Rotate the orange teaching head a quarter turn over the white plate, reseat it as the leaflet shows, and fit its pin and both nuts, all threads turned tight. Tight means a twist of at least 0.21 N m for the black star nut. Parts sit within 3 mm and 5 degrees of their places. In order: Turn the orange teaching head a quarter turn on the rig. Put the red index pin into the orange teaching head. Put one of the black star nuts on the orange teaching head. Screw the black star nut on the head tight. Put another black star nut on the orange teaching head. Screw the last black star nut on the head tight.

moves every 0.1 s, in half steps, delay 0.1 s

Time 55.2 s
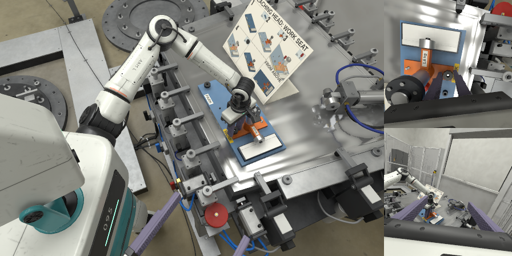C558 R508614276557507582582487444128e477669175 L541723382501600500430501428035e478621406

L500500500499386499500
L497500500499386499500
L500500500499384499500
L501500499499384499500e506488492
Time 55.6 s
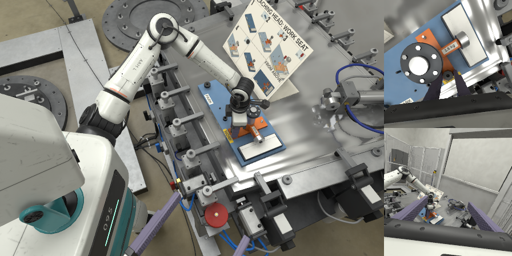C558 R508614276557507582582487444128e477669175 L541723381502600501520500402035e479617403

L500500500499384499500
L499500501499386499500
L500500500499386499500
L501500499497384500500
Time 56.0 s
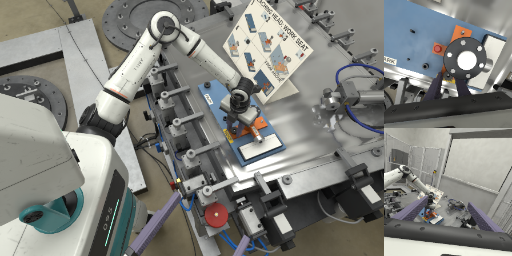C558 R508614276557507582582487444128e477669175 L541723382502600501582499443035e480615402

L500500500497384500500
L499500501500386500500
L500500500500386500500
L500498500499386499500e512478475
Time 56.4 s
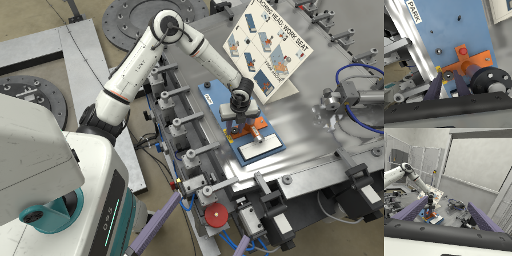C558 R508614276557507582582487444128e477669175 L541724382501600501597498526035e483609397

L500498500499392499464
L500500500499432501500
L500502500
L499502499500498500500
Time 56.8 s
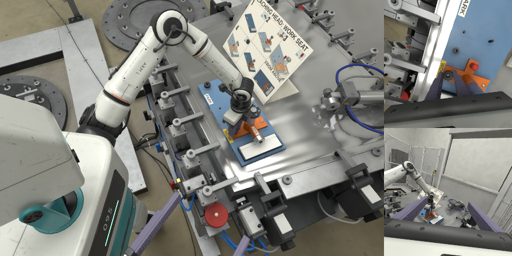C558 R508614276557507582582487444128e477669175 L541723382501600501563499578031e486605391

hold
hold
L499502499500548500500
L499502499500598500500
L499502499501616501500
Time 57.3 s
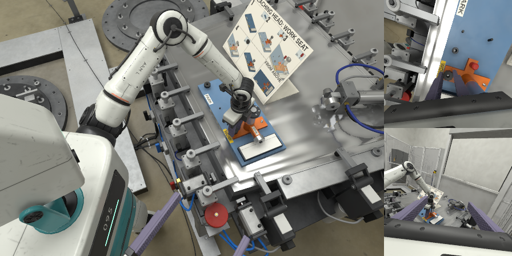C558 R508614276557507582582487444128e477669175 L541723382501600501579498561031e484607394

L499502499501618501500
L499502499501618501500
L499502499501616501500e487530527
L499502499501616501500
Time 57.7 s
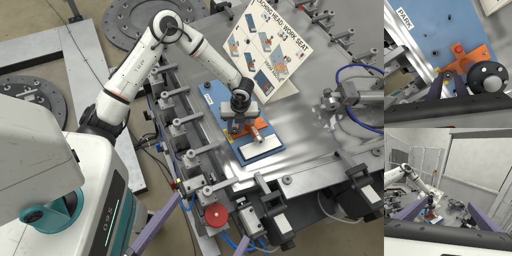C558 R508614276557507582582487444128e477669175 L541723382502600501599499489031e482611398

L499502499501618501500
L499502499501618501500
L499502499504616502500
L497502500504616502500
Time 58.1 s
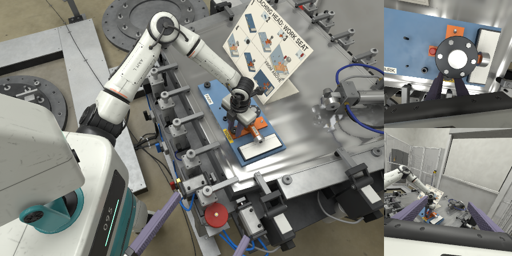C558 R508614276557507582582487444128e477669175 L541723381502600500555499417031e480616403

L497502500503618503500
L499502501503618503500
L499502501504616502500
L499502501504616502500e497516508
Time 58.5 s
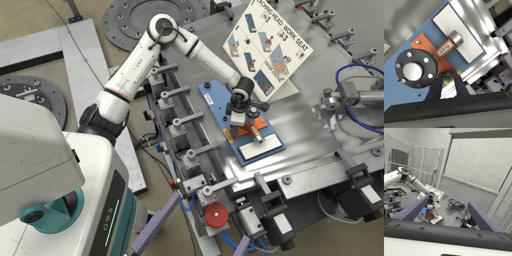C558 R508614276557507582582487444128e477669175 L541723381501600500472500404031e479620405

L499502501504616502500
L500502500503616500500
L500502500503616500500
L500502500504616499500
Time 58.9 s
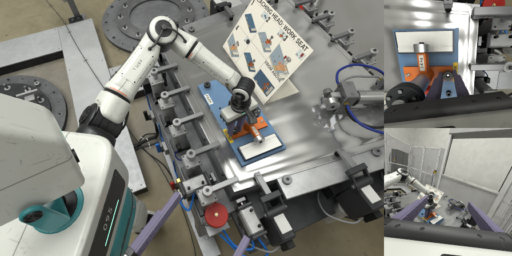C558 R508614276557507582582487444128e477669175 L541723381501600500408501460031e478622406

L500502500503616500500e494510506
L500502500503616500500
L500502500503616500500
L500502500503616500500
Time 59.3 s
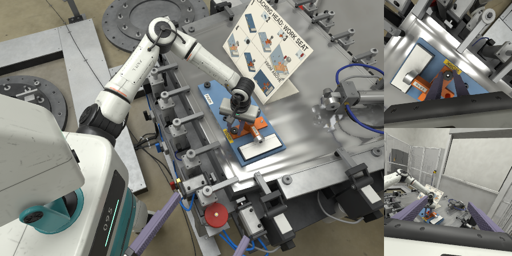C558 R508614276557507582582487444128e477669175 L541724381501600500416501554031e477625408

L500502500501614501500
L500502500503614503500e500510503
L500502500504608502510
L500502500503568500505
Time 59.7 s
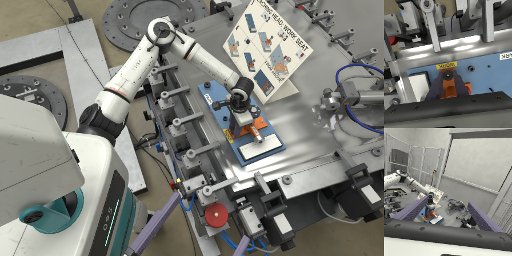C558 R508614276557507582582487444128e477669175 L541724381502600500476501597031e476626408

L500500500503524500500
hold
hold
hold
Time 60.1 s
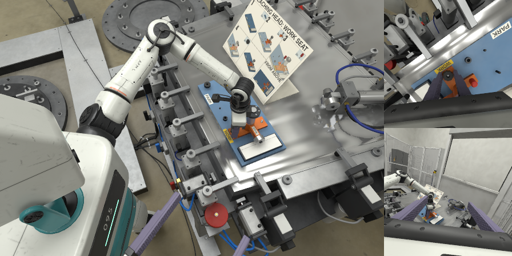C558 R508614276557507582582487444128e477669175 L541724381501600500506500600036e476627408

L501500501500500500500
hold
L500500500
hold
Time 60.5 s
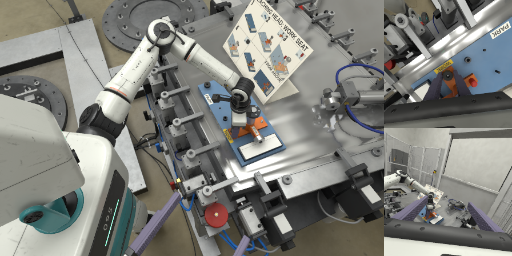C558 R508614276557507582582487444128e477669175 L541724381501600501506499600036e476627408

hold
L500500500500452500500
L500500500499404499500
L500500500499386499500
L500500500497384500500e501498499
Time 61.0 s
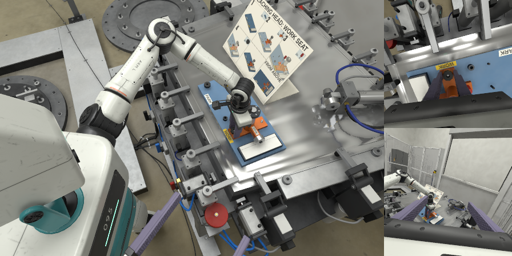C558 R509614276557507582582487444128e477669175 L541724381502600501461500592036e477626408

L500500500499384499500
L500500500499384499500
L501500499499386499500
L500500500499386499500
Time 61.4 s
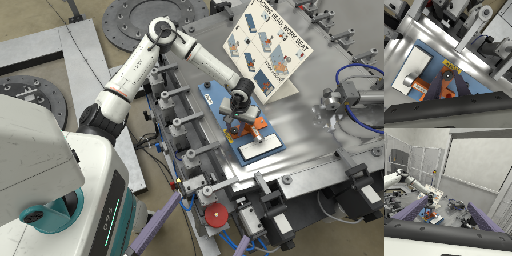C558 R508614276557507582582487444128e477669175 L541724381501600501404501530036e477624407

L499500501499384499500e501498499
L500500500497384497500
L500500500497384497500
L501500499499384499500
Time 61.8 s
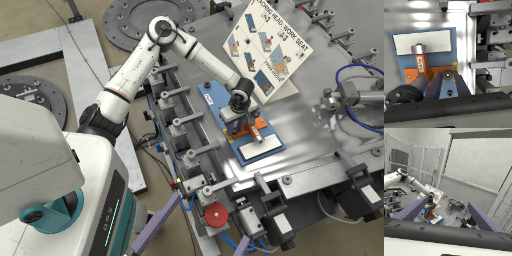C558 R508614276557507582582487444128e477669175 L541724382502600501416502446036e478623406

L500500500497386500500
L500500500497386500500
L500500500499384499500e503488494
L500500500499384499500
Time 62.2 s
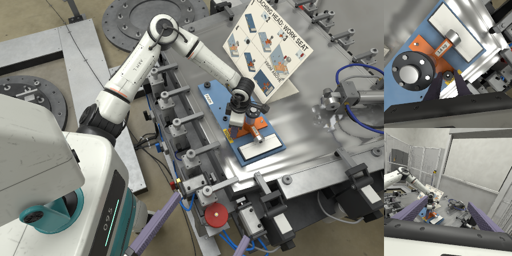C558 R508614276557507582582487444128e477669175 L541724381501600500487500401036e479619405

L500500500499386499500
L500500500499386499500
L499500499499384499500
L500500500500384500500
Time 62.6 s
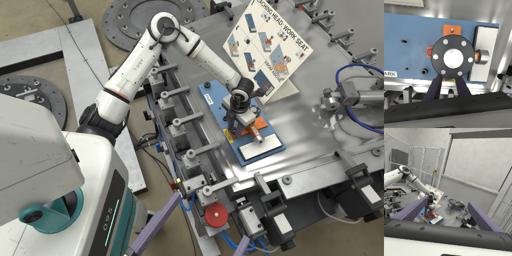C558 R508614276557507582582487444128e477669175 L541724382502600500567499426036e480616403

L500500500499384501500e510486485
L500500500499384499500
L500500500499386499500
L500498500499386499500
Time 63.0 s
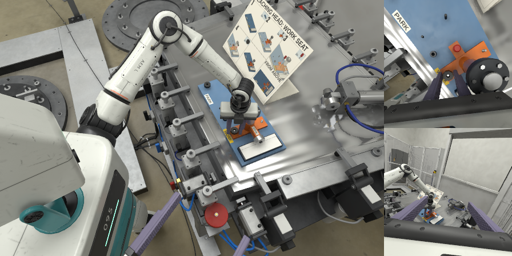C558 R508614276557507582582487444128e477669175 L541724381502600501600498504036e482612399

L500500500499384499500
L497500500497392500464
L499500501499434501500
L501500501500476500500
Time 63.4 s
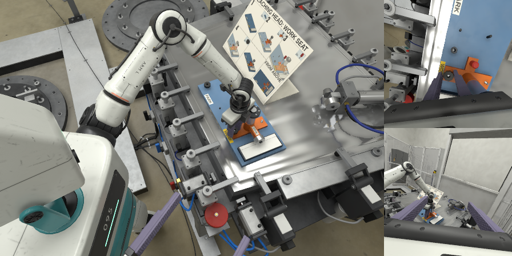C558 R508614276557507582582487444128e477669175 L541724381501600500567499574036e485606393

L500502500
hold
hold
L499502499501550501500
L499502499501598501500
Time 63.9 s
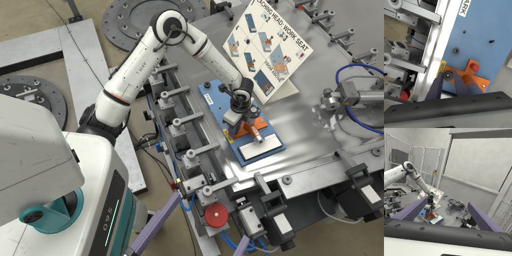C558 R508614276557507582582487444128e477669175 L541724382501600501563499577031e485606392

L499502499501616501500
L499502499501616501500e485530531
L499502499501616501500
L499502499501618501500
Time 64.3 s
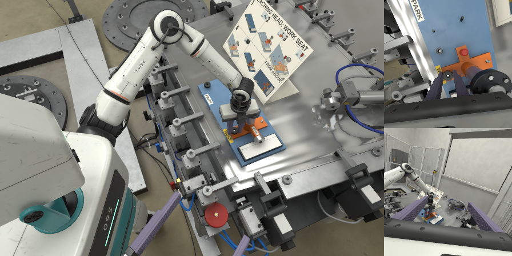C558 R508614276557507582582487444128e477669175 L541724382501600501599499510031e483611398

L499502499501618501500
L499502499501618501500
L499502499501616501500
L499502499504616502500
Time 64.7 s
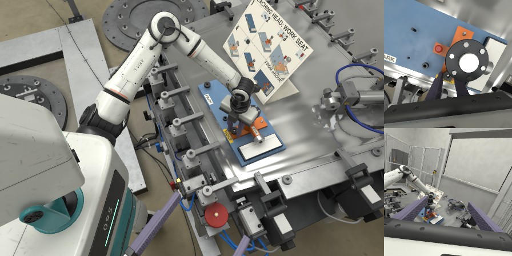C558 R508614276557507582582487444128e477669175 L541724382502600500571499430031e480616402

L497502500504616502500
L497502500503616503500e494520511
L497502500503616503500
L499502501504614502500
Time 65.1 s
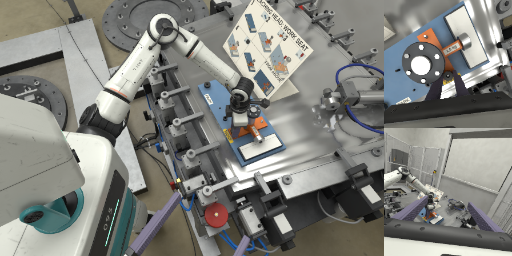C558 R509614276557507582582487444128e477669175 L541724381502600500493500400031e479620405

L499502501504602502500
L499502501504592502500
L499502501503586500500
L500500500503580500500
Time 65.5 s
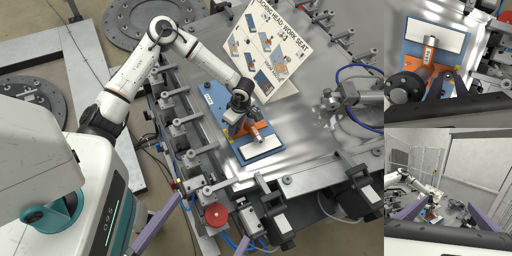C558 R508614276557507582582487444128e477669175 L541724381501600500425501433031e478622406

L500500500503552500500
L500500497500522500500
hold
hold
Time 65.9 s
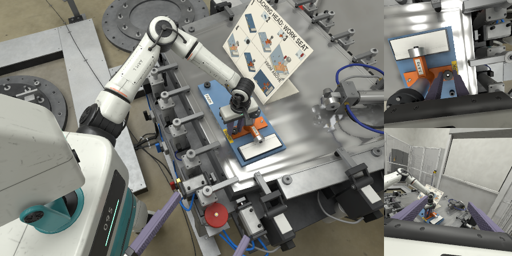C558 R509614276557507582582487444128e477669175 L541724382501600501406501465031e478622406

L500500497500502500510
L500500497500502500505
hold
hold
L500498503500500500500
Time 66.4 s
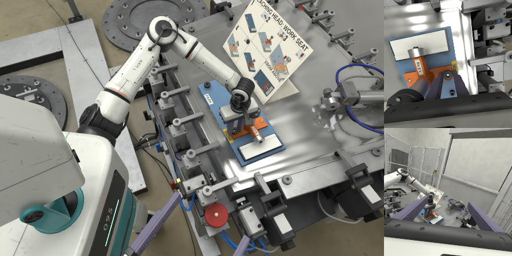C558 R508614276557507582582487444128e477669175 L541724382501600501406501466040e478622406

L494482517500490500500e478506515
L485466534500478500510
L476468553499462501500
L470478573499446501500
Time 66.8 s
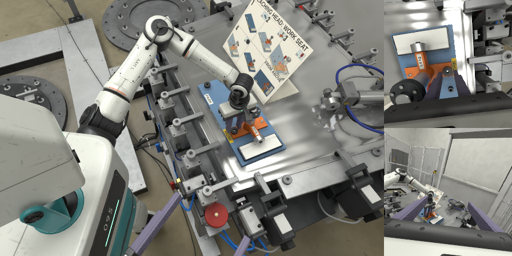C558 R509614276557507582582487444128e477669175 L539720385501600501409501459035e474623409

L467486587500432500500
L462490594500422500500
L462494597501416501500
L464498593501412501500e449606519
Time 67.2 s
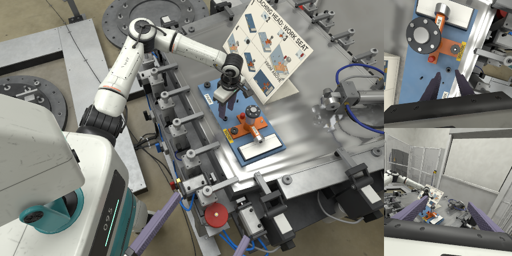C558 R508614276557507582582487444128e477669175 L532716403501600500439500421045e459633417

L465500591501410501500e456604506
L464502590501408501500
L466502585501410501500
L468502583503410503500
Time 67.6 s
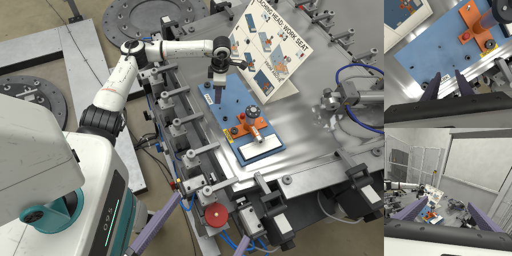C558 R508614276557507582582487444128e477669175 L525716422501600499501499400045e450654419

L470504579503416503500
L473504573503424500500
L476510562503438500500
L480512549503456500500
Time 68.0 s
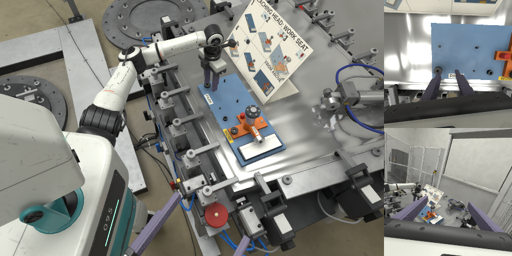C558 R508614276557507582582487444128e477669175 L518717439500600499559499420045e447660418

L489508529503478500500
L497502511
L500500503501498501500
hold
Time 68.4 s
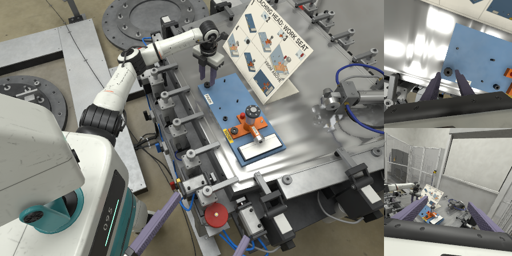C558 R508614276557507582582487444128e477669175 L516719445500600500575500434045e446661418

hold
L501518499
L501536499
L501538499
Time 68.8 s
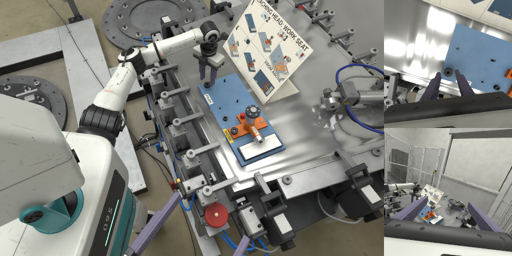C558 R508614276557507582582487444128e477669175 L516720445500600500575500434045e446661418

L501528499
L500516500
L500506500
hold
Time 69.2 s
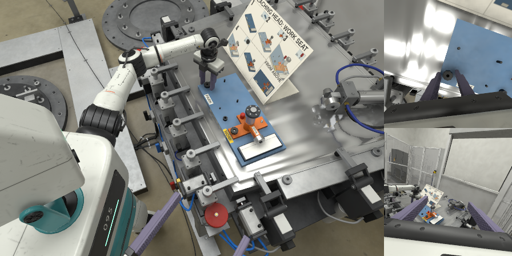C558 R508614276557507582582487444128e477669175 L516727445500600500575500434045e446662417

L500500500500502500460
L500500500500502500460
L500500500500500500460
L500500500500500500465
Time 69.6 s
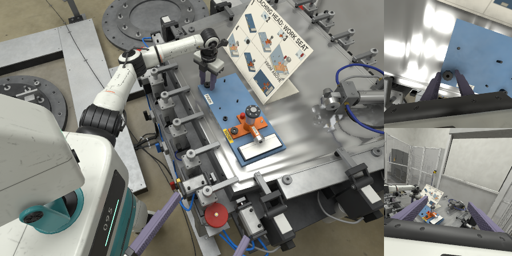C558 R508614276557507582582487444128e477669175 L516727445500600500575500433035e446662417

hold
hold
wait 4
L500490500
L500480500
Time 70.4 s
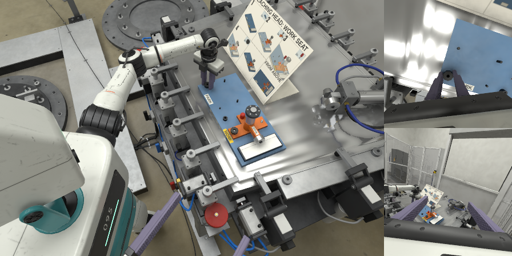C558 R508614276557507582582487444128e477669175 L516727445500600500575500433031e446662417

L500474500
L504474496500496500500
L530474479500476500500
L559478460500456500500e537430506
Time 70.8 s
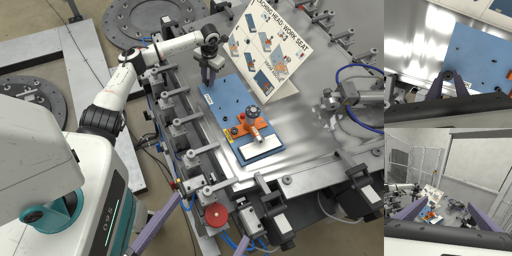C558 R508614276557507582582487444128e477669175 L517721444500600500577500436031e447661418

L560484459500454500500e539382507
L549490467499462499500e550358494
L545494471497464497500e558384480
L556500463499462499500e571418468
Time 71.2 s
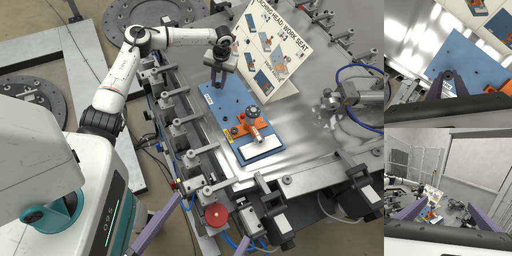C558 R508614276557507582582487444128e477669175 L528718437499600501593501463031e456638418

L573500452500452497500e583444459
L588500441500442497500e593464450
L591500438500440500500
L589500437500440500500
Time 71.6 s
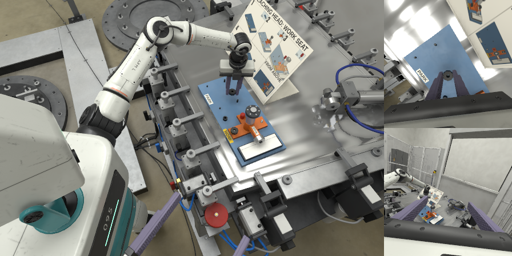C558 R508614276557507582582487444128e477669175 L545718426499600500600501501031e474625409

L586500437500438497500
L578500434500438497500
L565502429500440500500
L553502428500442500500e554496435
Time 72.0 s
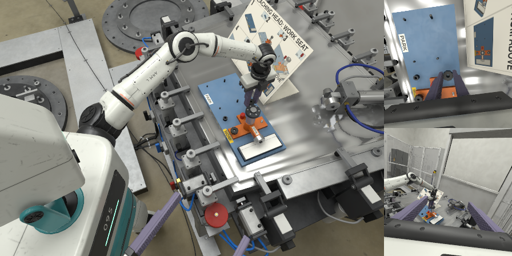C558 R508614276557507582582487444128e477669175 L562718411499600500589500546031e493625395

L538502427500446500500e544482433
L526502434500456500500e540480434
L515504449499468501500e528484440
L509504469500480500500e516490465
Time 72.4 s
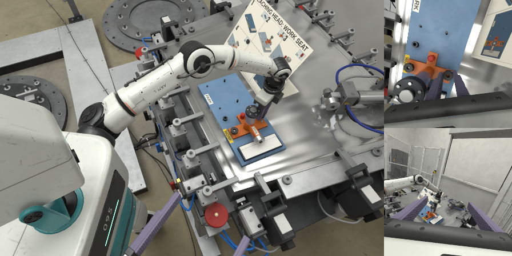C558 R508614276557507582582487444128e477669175 L570719396499600500566501575031e503623381

L505502487
hold
hold
hold
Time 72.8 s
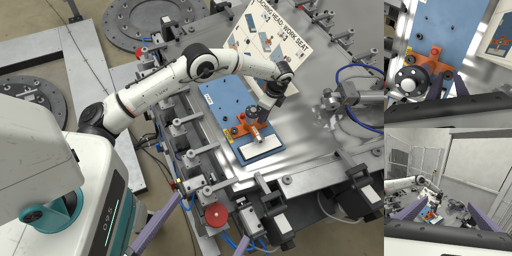C558 R508614276557507582582487444128e477669175 L571719394499600500562501579031e505622376

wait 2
R500504500 L500498500
R500510500e500510500 L501498499e499508501
R500516500e503516500 Le496512501
R500522500e503522500 L501500501e496514501
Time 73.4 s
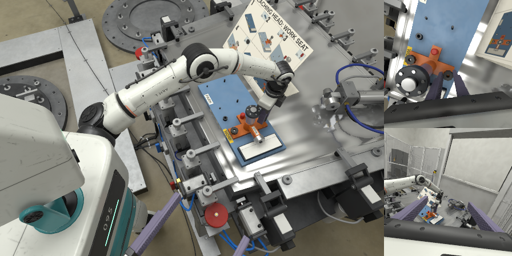C558 R508615276557507582582487444128e477670175 L571719393499600500562501579031e505622376

R500528500e501528501 Le494514500
R500534500e500534500 Le494516500
R500536500e500538500 Le493520501
R500538500e500538500 Le493522501
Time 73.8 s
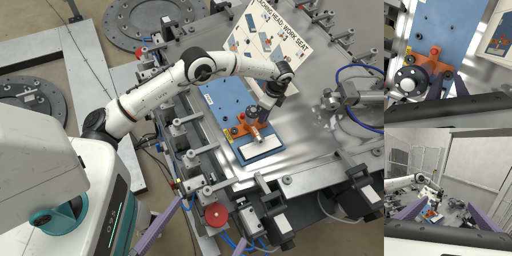C558 R508621276557507582582487444128e477676175 L571719394499600500562501579031e504625376

R500540500e501540501 Le493524501
R500538500e500538500 Le493522501
R500534500e500534500 Le494522500
R500532500e500532500 L500500500e494522500
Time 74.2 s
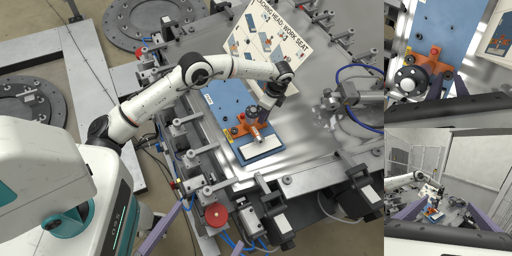C558 R508630276557507582582487444128e477685175 L571719394499600500562501578031e502630377

R500528500e500528500 Le496520498
R500520500e500520500 Le497514500
R500512500e500512500 L500500500
R500506500
